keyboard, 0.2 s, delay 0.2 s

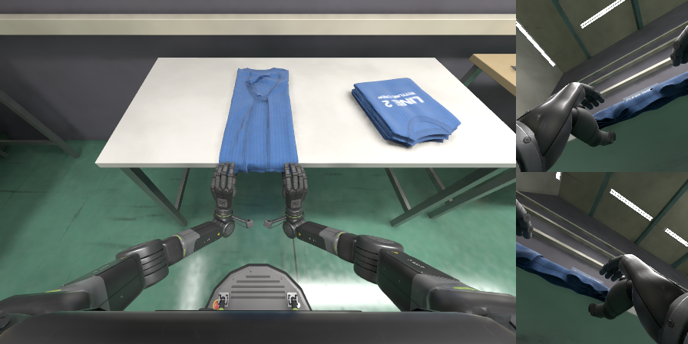R 99 551 380, -16 -29 94, 5 -96 -29, 63, tips 15 8 124, 21 85 125, 4 86 126, -12 86 121, -28 88 109. L -89 552 383, 18 -29 94, 6 96 29, 63, tips 15 -8 124, 21 -86 125, 4 -86 125, -12 -86 122, -28 -88 109. Base. Head 0 52. Camera 535, 0 83 56, 100 0 0

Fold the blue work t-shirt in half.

R> r8 w3 L> r7 w4
